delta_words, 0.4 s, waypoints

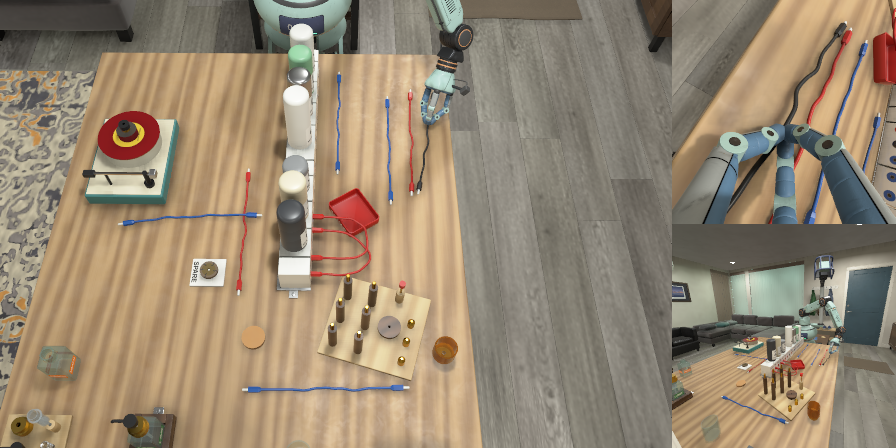R 276 1434 1192, -26 74 -62, -94 -34 0, 0, tips 0 -6 146, 4 3 147, -6 5 148. Base. Camera 1469, 0 87 50, 100 0 0

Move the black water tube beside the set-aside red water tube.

R right 2 down 18 away 16 ccw 1 open 23t500518489i476485481m525484480
